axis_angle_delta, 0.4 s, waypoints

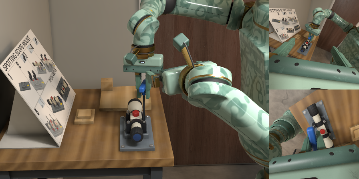R 455 -5 153, 0 3 -100, 97 -23 0, 15. L 396 285 326, 19 -96 -18, -97 -21 10, 110. Base. Camera 510 1241 666, -2 -93 -37, -100 3 -1

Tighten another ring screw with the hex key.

right position: 0.1 -0.1 0.0; rotation: -0.01 0.00 -1.00 56.0; gripper: 0.0
left position: 0.0 0.0 0.0
base: 0.0 0.0 0.0
